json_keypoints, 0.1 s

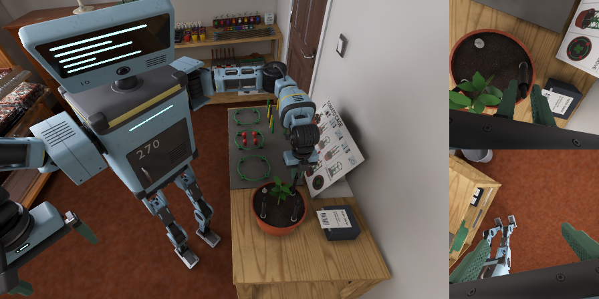R 381 -376 546, 1 0 -100, 0 -100 0, 110. L 502 300 242, 1 1 -100, 64 77 1, 22. Base. Camera 730 -242 973, -53 45 -72, 71 70 -9
{"right": {"points": [379.6, -375.8, 665.8, 380.8, -310.6, 545.9, 380.7, -440.6, 545.8]}, "left": {"points": [501.6, 298.6, 362.3, 515.6, 315.9, 242.6, 488.9, 283.9, 242.1]}, "base": [0.0, 0.0, 0.000]}

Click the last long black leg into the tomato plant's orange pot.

{"right": {"points": [379.5, -375.5, 666.0, 380.8, -310.5, 546.1, 380.7, -440.5, 546.0]}, "left": {"points": [501.7, 298.6, 364.3, 515.6, 315.9, 244.6, 488.9, 283.9, 244.1]}, "base": [-0.1, 0.0, 0.000]}
